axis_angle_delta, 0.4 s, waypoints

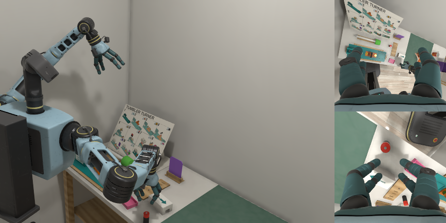R 241 -421 881, 1 2 -100, -20 98 2, 39, tips 19 -28 131, 19 28 131, -19 27 131, -19 -27 131. L 454 -68 1368, 35 -36 -87, -7 -93 36, 112, tips 19 66 131, 19 -66 131, -19 -66 131, -19 66 131. Base. Camera -724 -929 1697, 85 39 -35, 44 -90 7

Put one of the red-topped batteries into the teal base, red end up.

right position: -1.5 -1.6 -1.5; rotation: -0.70 0.49 0.51 0.8; gripper: 3.9; thumb: 0.0 0.0 0.0; index: 0.0 0.0 0.0; middle: 0.0 0.0 0.0; ring: 0.0 -0.1 0.0
left position: 0.1 0.0 0.0
base: 0.0 0.0 0.0
